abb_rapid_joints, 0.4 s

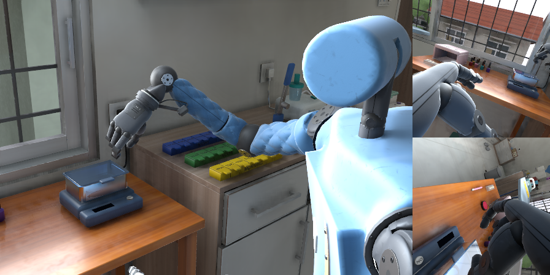R joints 57 50 -12 95 74 -87 -55, 618 -396 914, 38 -18 -91, 42 91 0, 29, tips 17 15 108, 27 78 109, 6 44 75, -13 40 66. L joints 14 30 -23 136 42 -46 50, 448 42 841, 5 -86 -51, -96 10 -25, 96, tips 17 13 122, 29 -106 123, 6 -107 125, -18 -107 121. Torso joints 214. Camera 356 688 1381, 3 -93 -36, -100 -5 4
T_ROB_R: MoveAbsJ [57.4,50.5,-11.5,94.7,74.3,-87.0,-55.1], vmax, fine, tool0;
T_ROB_R: g_MoveTo 28.9;
T_ROB_R: Set_thumb [17.3,15.2,107.7];
T_ROB_R: Set_index [26.8,77.5,108.8];
T_ROB_R: Set_middle [5.6,43.7,75.1];
T_ROB_R: Set_ring [-13.1,40.3,66.4];
T_ROB_L: MoveAbsJ [14.0,30.0,-23.1,136.3,42.1,-45.5,50.2], vmax, fine, tool0;
T_ROB_L: g_MoveTo 96.0;
T_ROB_L: Set_thumb [16.8,12.6,122.0];
T_ROB_L: Set_index [29.1,-106.0,123.5];
T_ROB_L: Set_middle [5.6,-106.9,124.6];
T_ROB_L: Set_ring [-18.0,-107.0,121.0];
Set_torso [213.9];

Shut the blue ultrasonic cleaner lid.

Stop;
